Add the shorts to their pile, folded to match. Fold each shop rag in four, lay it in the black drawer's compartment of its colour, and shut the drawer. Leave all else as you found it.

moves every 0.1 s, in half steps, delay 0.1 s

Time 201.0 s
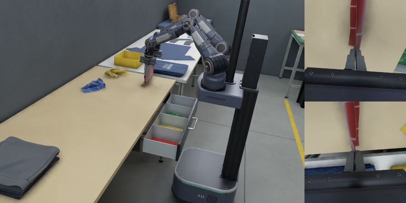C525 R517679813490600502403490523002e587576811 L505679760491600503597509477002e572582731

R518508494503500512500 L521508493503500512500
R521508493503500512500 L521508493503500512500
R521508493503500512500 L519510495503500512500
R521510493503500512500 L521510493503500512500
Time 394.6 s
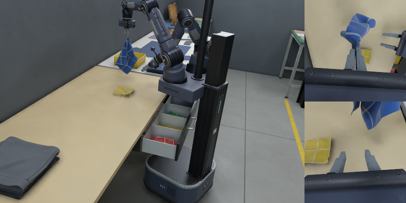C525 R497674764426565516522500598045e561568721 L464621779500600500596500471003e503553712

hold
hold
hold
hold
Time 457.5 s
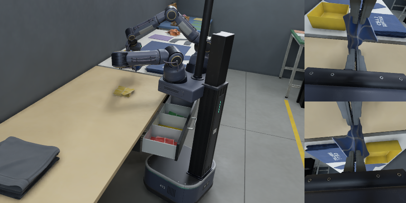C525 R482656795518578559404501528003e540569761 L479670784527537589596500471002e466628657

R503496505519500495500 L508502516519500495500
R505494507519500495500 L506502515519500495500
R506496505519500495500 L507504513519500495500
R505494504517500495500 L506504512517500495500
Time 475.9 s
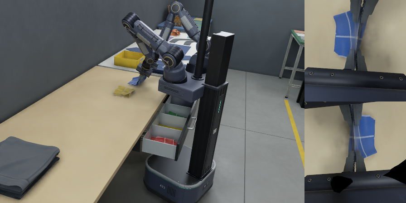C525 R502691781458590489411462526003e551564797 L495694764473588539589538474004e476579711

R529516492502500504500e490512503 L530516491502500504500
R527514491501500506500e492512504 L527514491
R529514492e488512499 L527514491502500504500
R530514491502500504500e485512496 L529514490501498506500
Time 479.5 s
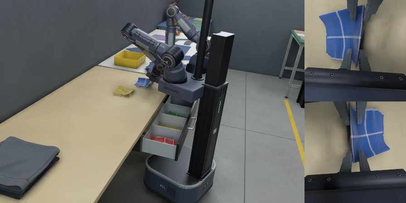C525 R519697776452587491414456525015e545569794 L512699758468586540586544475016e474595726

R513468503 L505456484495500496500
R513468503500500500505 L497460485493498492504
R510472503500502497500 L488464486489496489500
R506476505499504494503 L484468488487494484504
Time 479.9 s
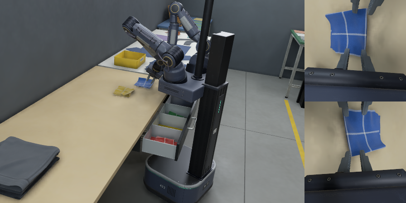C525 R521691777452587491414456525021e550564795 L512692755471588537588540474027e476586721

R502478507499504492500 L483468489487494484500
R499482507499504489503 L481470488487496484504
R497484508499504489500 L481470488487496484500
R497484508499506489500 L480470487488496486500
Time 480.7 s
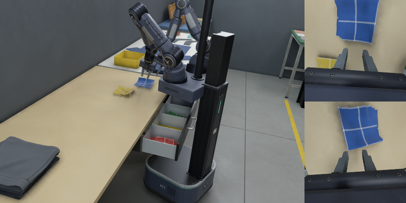C525 R520684780465593491410470532032e561555793 L502681748488597522595518476035e487561697

R497484508499504489500 L461494459499498494500
R497484508499506489500 L464496459501500493504
R493486512497506490500 L463494460501500493500
R492488514495506491503 L463494460501500493500
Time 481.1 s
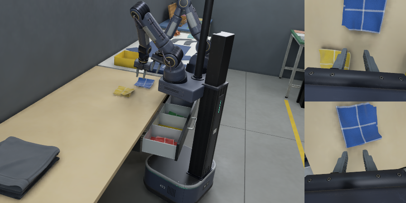C525 R519681782473596491409478536035e564553793 L494680740493597523596513477039e489558686

R491490518493508492500 L463494460499498494500
R489490520493508492500 L463494460499498494500
R487490520493508492500 L464494461499500494500
R485490522493508492500 L461494459502500494500
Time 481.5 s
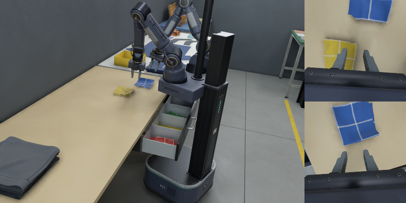C525 R516679786478597488410485541038e565553796 L486679732497597522597508478039e491558675

R487492520493508492500 L461494459502500494500
R487492520492508494504 L463492460501500493503
R487492520492508494500 L464492461499500494500
R488490521492508494505 L464494461499498494500
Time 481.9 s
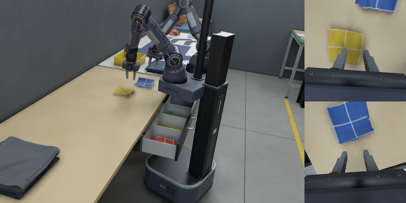C525 R513678790483597484412492547038e566554800 L478678724502597523598504479039e492560664

R489490517494506495500 L467494464499498494500
R489492517494506495500 L469494468502500494500
R492494514497504495500 L475496473501500496500
R494496511498504496500 L482496481
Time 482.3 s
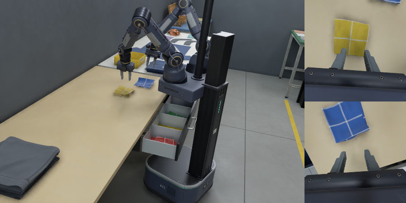C525 R510676794487597480414499551043e565556804 L470677716506597524598499479042e494563655

R498496506498502499500 L493496489
L500498497
L503500500500500500500
hold
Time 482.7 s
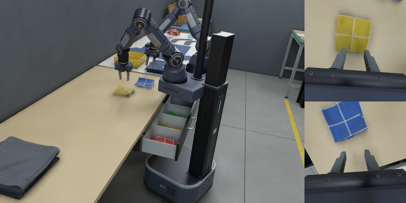C525 R510676795487597480415500552043e565557804 L469677715506597524598499480042e494563655

B499500501
B493498507
B481494519
B466490534
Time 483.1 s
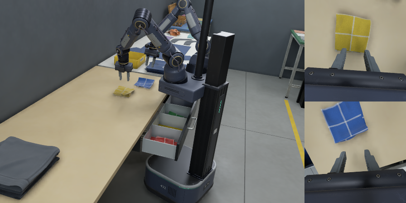C525 R510676792488597479414500550043e567557802 L471677711506597523598498482042e499563651

B454486546
B446483554
B440480560
L500498503 B439480562
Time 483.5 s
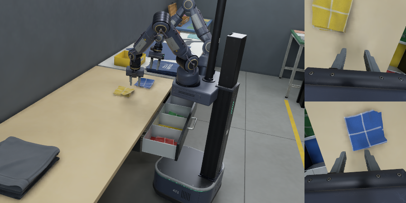C525 R520676776490597478408499539043e573556794 L492677690503597524600499494042e521563637

B441480560
B450484552
B459487542
B472491529
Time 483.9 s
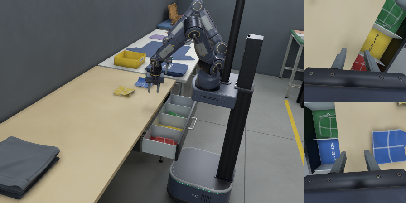C525 R536675757494597477403499524043e584557784 L521676668498597524599499511042e559563620

B484495516
hold
hold
hold
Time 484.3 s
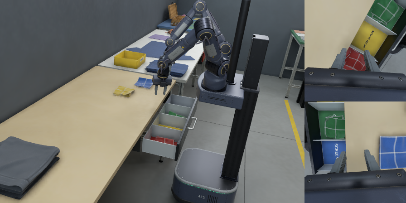C525 R539676753495597476402500520043e588557781 L528677664498597524599499515042e572564616

hold
hold
R500502503502500504500 L494498513499502504500
R493506505505502507500 L483502525497504508500
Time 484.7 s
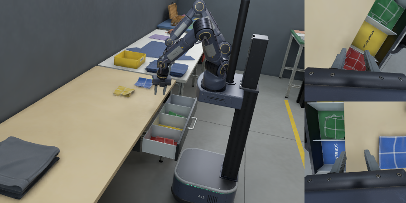C525 R539676753495597477402499520043e588557781 L528677664498597524599499514042e572563616

R489512507507504508500 L475502539497508510500
R487514510509504512500 L471502546496508512500
R487514510509504515500 L468502551493508515500
R486514512509504515500 L463502553493510515500
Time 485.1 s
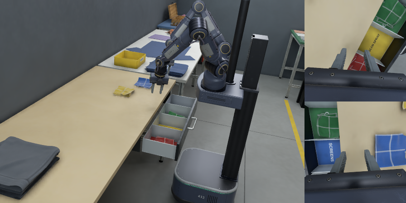C525 R536678755487598482403491522043e587557778 L522678672491597522599507509042e567564620

R485514509510504513500 L461502556495510516500
R484514510510504513500 L462504554495510516500
R484514510509504515500 L465504554495510516500
R486514512510504516500 L465502554493510515500
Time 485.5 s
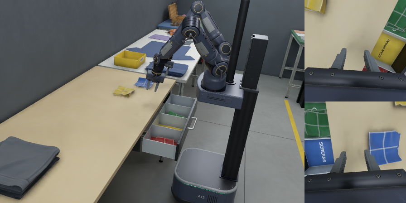C525 R533682757478597489405481524043e585557773 L514679683482597519598518501042e558565628

R487516510512504514500 L464502556493510515500
R485514509510504513500 L462502554494510518500e466510550
R484514510509504515500 L463502553495510516500
R486514512509504515497 L465502554495510516500
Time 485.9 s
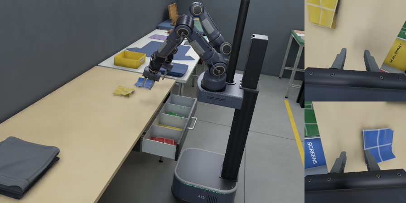C525 R529685759466594497408468525043e582559764 L505680695472595516595530492042e550567641

R487514510510504513500 L463506553495510516500
R484512510510504513500 L463512550495510516500
R484512510510504516500 L464520546496508518500
R485514509510504516500 L464526546497508520500
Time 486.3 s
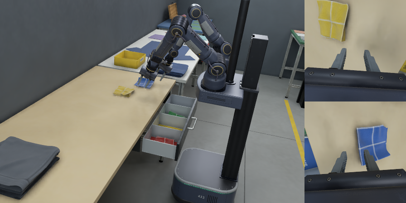C525 R526688761459591504412459525040e580561757 L498682704463592515591539485042e545569649

R487514510510506513500 L464528543497508520500
R487512510510506513500 L464530543498508519500e464544533
R487512510510504513500 L465530538498506519500
R488510509509502512500 L470526535499506517500
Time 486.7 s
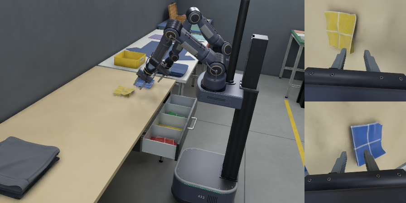C525 R523691763450586512418449524040e576566745 L490688713452587515584550480042e539575658

R491508508507502511500 L476520530499506514500
R493504505504502508500 L484514520500504510500
R499502502502502504500 L491506511
L499500504500500503500
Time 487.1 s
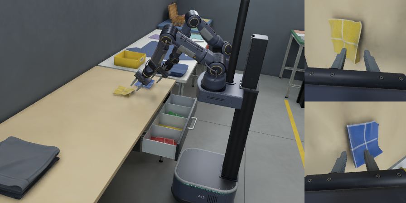C525 R520693764445582516421443523040e574571738 L485693719445582516579557477042e533584662

L502498501
R502498501
hold
R499502502 L500502500
R496508502 L500508500
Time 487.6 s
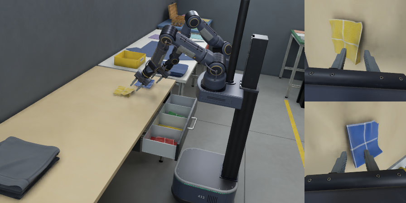C525 R520693764445582516421443523040e574571738 L485693719445582516578558477042e533584662

R493514502 L497514500
R490516503 L494516501
R492516504 L494516501
R489516504 L494516501498502499500
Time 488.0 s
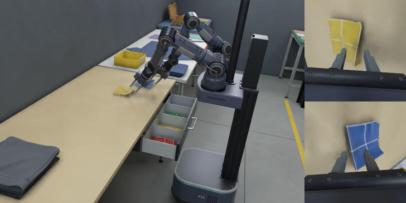C525 R518696765445582516421443523040e572575738 L484696719445582516578558477042e532587663

R489516504 L493516502
R489516504 L492514504
R490512503502500501500 L495512503
R493508502 L496506502
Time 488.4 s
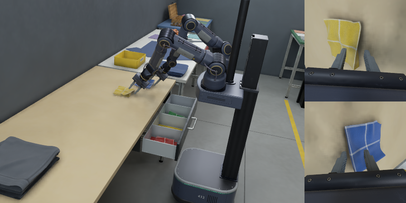C525 R516699765445582516422443523040e569578738 L482699719446582516579557476042e531590664

hold
L502500501
hold
hold
R503498500500500500493 L503498500500500500491
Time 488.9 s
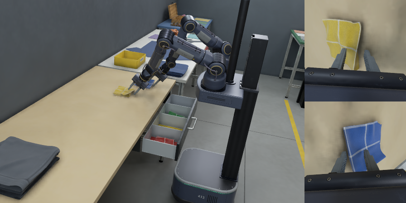C525 R515700766445582517422442523040e569579738 L481700720446582516579557476042e530590664

hold
hold
hold
hold
hold
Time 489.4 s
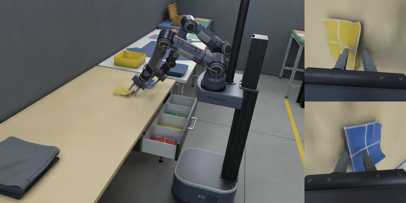C525 R515700765445582517422442523033e569579738 L481700719446582516579557476033e530590664

R502498501500500500493 L500498500499500502493
R502500501
R499502502500500500493 L499500502500500500493
L499502502
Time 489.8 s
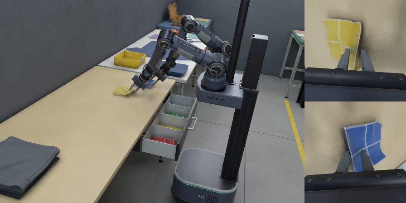C525 R515700766445582517422442523019e569579738 L481700720445582516579557476019e530590664

R499502502500500500493 L496504502500500500493
R500504500 L496504502
R499504502500500500495 L496502502502500501496
R499504502 L498502503
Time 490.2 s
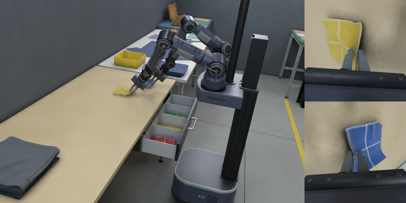C525 R514701766445582517421443523004e568580738 L480701720445582516579557476006e530592665

R499502502500500500495 L496502502500500500495
R499502502 L496502502
R499502502 L496502502
R499504502 L496502502
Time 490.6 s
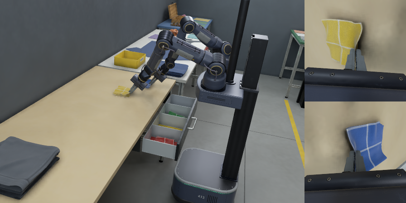C525 R514702766445582517421443523002e568580738 L479702720445582516579557476002e530592665

R500504500 L497502500
L499504502
R502502501
hold
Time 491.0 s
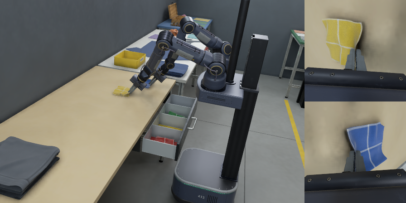C525 R513702766445582517422442523002e568581738 L478702720445582516578557476002e529593666

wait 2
R502498501500500500516 L502496501500500500516
R502496501 L502494501
R503496500 L502494501
hold
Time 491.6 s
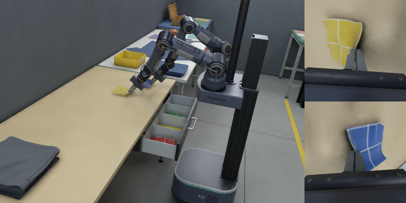C525 R513702766445582517422442523012e568581738 L478702720445582516579557476016e529593666

hold
hold
R502498501
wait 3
R503494500498500496503 L504494501500500497503
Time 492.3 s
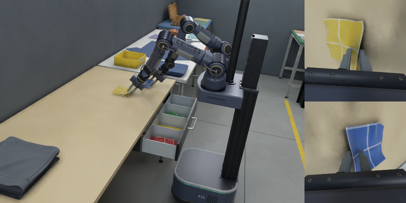C525 R513702766445582517422442523018e568581738 L478702721445582516579557476018e530592666

R506490499498500493509 L506490499498500493509
R506488499496500489500 L506486499496498489500
R506486499494500488510 L507484498494498488515
R506484499494500485500 L508482499496500486500
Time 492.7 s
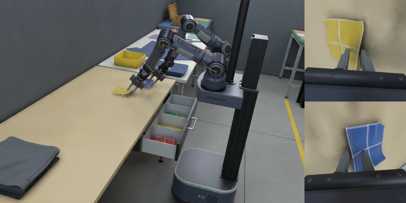C525 R514700766449584516419446524027e569578741 L478700720449585515581553476027e531590667

R508482499494500485503 L508482499496500486503
R506484499496500486500 L506486499496500486500
R503490500497500485500 L503490502497500485500e498506496
R500494500495500483500 L500494500495500483500
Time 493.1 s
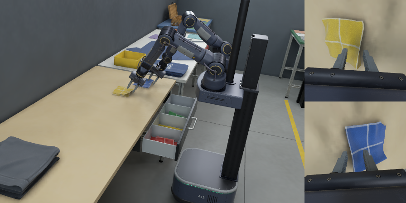C525 R515697766459590512414457526037e570573749 L479697720459590512586543474037e532587667

R499494502495500483504 L500494500495500483504
R499494502494500485500 L500496500495500483500
R500496500496500486500 L502496501496500486500
R499496502496500486500 L500496500496500486500
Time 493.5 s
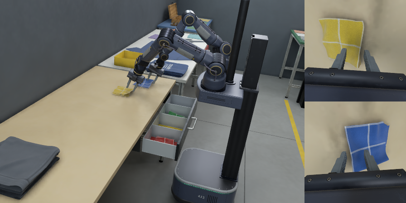C525 R514696766468594509410467527041e570572755 L479696720468594509590533473041e531589665

R499496502495500483503 L500494503496500486503
R499494502495500483500 L499496502495500483500
R499494502495500483500 L499496502495500483500
R500496500496500486500 L500496500496500486500
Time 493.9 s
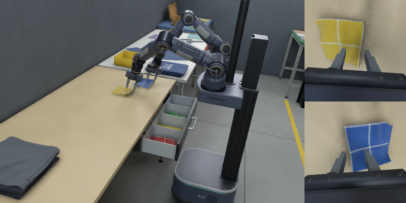C525 R513695766480598506406479528044e569573761 L478695721480598506594521472044e529595665

R500496500496500486503 L500494500496500486503
R500494500496500486500 L500492500496500486500
R499494502496500486500 L500494500496500486500
R500496500496500489500 L502496501497500490500
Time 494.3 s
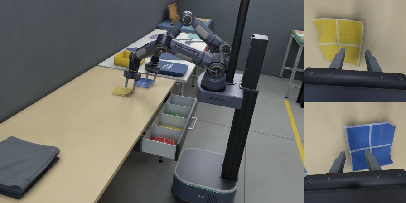C525 R513695766491600503405490528047e568575764 L478695721490599502595510471047e528598666

R502498501498500493500 L502496501498500493500
hold
R503498500
hold
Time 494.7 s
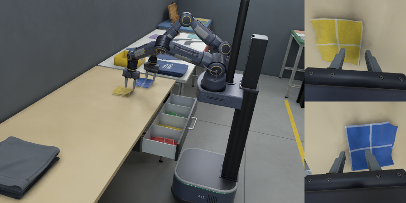C525 R513694766495600501404495528047e567576765 L478694721495600501596505471047e527600667

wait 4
L500498500
hold
hold
hold
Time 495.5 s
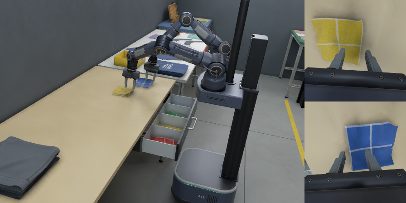C525 R513694766495600501404495529047e567576765 L478694721495600501596506471047e527600667

R503504500 L506504499
R504512501498500499497 L506510499500498500497
R506520499 L507518498
R506524499500500500500 L508524499501500498500
R506526499 L508528499
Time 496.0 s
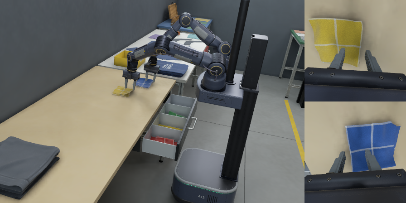C525 R513697766496600501404496529047e566578766 L478696721495600501596505472047e527600668

R506524499 L507526501
R504520501 L504518501
R503514500 L503512500
L503506500
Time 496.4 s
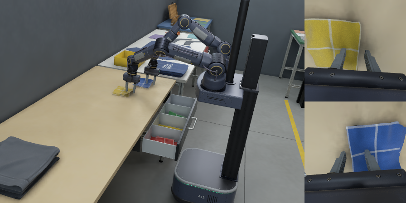C525 R514702766495600501404495529044e564581765 L479702721495600502596505472044e526604668

R501500498 L503502500
hold
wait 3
R502500501
R502502501 L502502501
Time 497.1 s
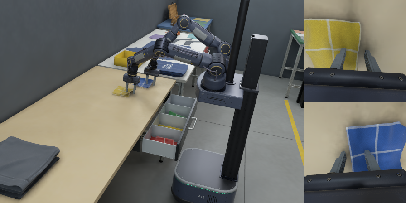C525 R514703766495600501404495528044e564581765 L479703720495600502596505472044e526604668

R503504500 L502504501
R503504500 L502504501
R503504500 L501504498
R500504500 L501504498
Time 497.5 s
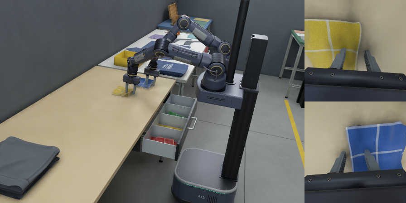C525 R514704766495600501404495528044e564582765 L479704721495600502596505472044e526605668

L501504498
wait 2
R502502501500500500494 L503502500500500500494
R500502500 L500502500
R499502502500500500490 L497504500500500500489
